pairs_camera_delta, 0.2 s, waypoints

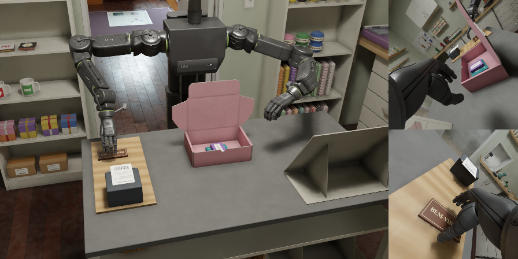R -330 68 1649, -2 86 51, 24 50 -84, 77, tips 13 -5 105, 18 84 106, 4 84 106, -11 85 103, -23 83 89. L 314 -51 1645, -31 88 35, 82 7 56, 36, tips 12 -15 104, 18 -63 105, 3 -64 106, -11 -64 102, -23 -66 92. Base. Camera 975, 1 -85 -52

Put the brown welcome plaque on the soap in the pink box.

R: position x=-2 y=+18 z=+13 rotation rx=+0.0 ry=-0.5 rz=-0.5 grip=+1 index index_x=+0 index_y=+1 index_z=+0 middle middle_x=+0 middle_y=+0 middle_z=+0 ring ring_x=+0 ring_y=+0 ring_z=+0 little little_x=+0 little_y=+2 little_z=+0 | L: position x=+0 y=+0 z=+0 rotation rx=-0.1 ry=+0.0 rz=+0.0 thumb thumb_x=+0 thumb_y=-1 thumb_z=+0 middle middle_x=+0 middle_y=+0 middle_z=-1 little little_x=+0 little_y=+0 little_z=+0 | base forward=+0 left=+0 turn_left=+0.0
